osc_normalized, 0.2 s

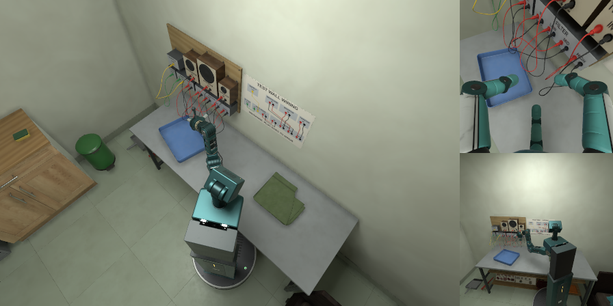R 583 275 405, 68 18 -71, 4 -98 -21, 69, tips 0 -43 150, 37 21 150, -37 21 150. Base. Camera -314 -129 1620, 50 12 -86, 22 -97 0

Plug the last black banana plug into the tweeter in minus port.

[-0.174, 0.135, -0.091, 0.018, 0.035, 0.068, 0.07, 0.000, 0.000, 0.000, 0.000, 0.000, 0.000, 0.000, 0.000, 0.000, 0.000, 0.000, 0.000]
